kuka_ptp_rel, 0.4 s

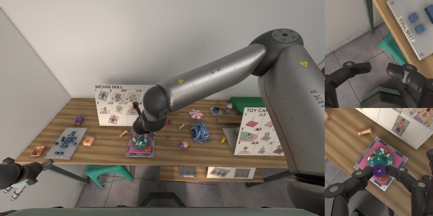R joints 111 8 -101 125 -64 -21 -103, 431 112 231, 42 36 -83, 63 -77 -1, 14, tips 0 -16 144, 23 78 145, 0 16 146, -23 77 145. L joints 103 122 -119 127 -62 -39 -129, 275 598 72, 26 36 -89, 82 -58 1, 20, tips 0 20 129, 23 -103 129, 0 -18 130, -23 -103 129. Torso joints 748. Base. Head 0 46. Camera 133 3 676, 69 0 -72, 0 -100 0

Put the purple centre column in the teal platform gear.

R: PTP_REL {A1 -0.25, A2 -2.55, A3 -0.54, A4 -4.21, A5 -0.03, A6 0.26, A7 -2.04}
R: GRIP(0.3)
L: PTP_REL {A1 0.01, A2 0.00, A3 -0.02, A4 -0.07, A5 0.06, A6 0.04, A7 -0.07}
L: GRIP(20.6)
